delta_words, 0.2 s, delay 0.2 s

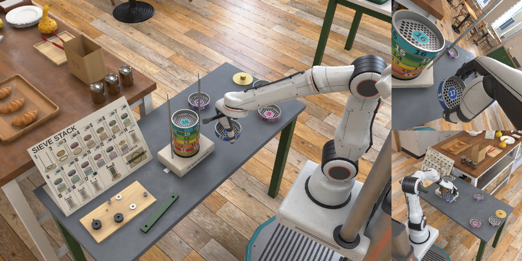R 125 1141 1120, 16 99 5, -21 -2 98, 99, tips 22 7 177, 34 127 178, 9 127 178, -14 60 80, -31 60 72. Base. Camera 1303, 0 72 70, 100 0 0

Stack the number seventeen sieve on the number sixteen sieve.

R left 43 up 78 near 39 tipnear 1 ccw 13 close 15t501516500i499492500m500492500r500500500l501499500 B500500500
